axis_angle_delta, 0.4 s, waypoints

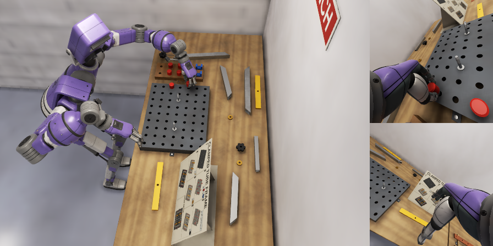R 346 -381 367, 0 0 -100, 100 0 0, 96, tips 15 -12 123, 21 106 124, 4 106 125, -13 107 122. L 552 196 87, -1 0 -100, -70 71 1, 21, tips 15 -29 124, 24 -65 125, 5 -65 125, -10 -42 56. Base. Camera 683 -1081 1529, -7 56 -82, 100 9 -2

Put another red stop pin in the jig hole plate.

right position: 0.0 0.0 0.0; rotation: -0.01 -0.89 -0.45 0.2
left position: -0.1 0.1 -0.6; rotation: 0.07 -0.26 -0.96 0.6; gripper: 0.7; thumb: 0.2 -1.8 -0.6; index: -0.2 0.9 -0.2; middle: 0.0 0.9 -0.3; ring: 0.0 0.0 0.1
base: 0.0 0.0 0.0
